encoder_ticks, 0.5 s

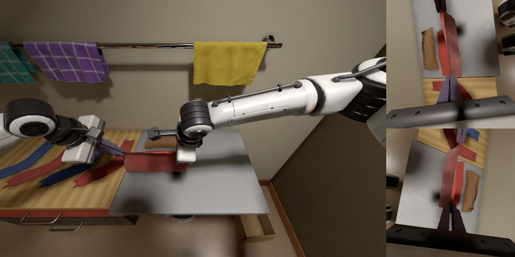R joints 102 14 -103 108 74 -65 7, 454 53 904, 36 23 -90, 93 1 38, 6. L joints 64 73 -61 126 74 -77 -39, 451 276 909, 38 -15 -92, -93 -2 -38, 2. Torso joints 323. Base. Head 0 42. Camera 154 0 1299, 74 0 -67, 0 -100 0
3204,2210,872,3281,2884,1305,2127,6,2777,2879,1350,3482,2895,1177,1605,2,323,0,0,2048,2049,2526

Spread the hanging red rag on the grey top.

3162,2201,850,3320,2851,1307,2184,7,2715,2926,1323,3526,2878,1232,1617,3,323,0,0,2048,2049,2526
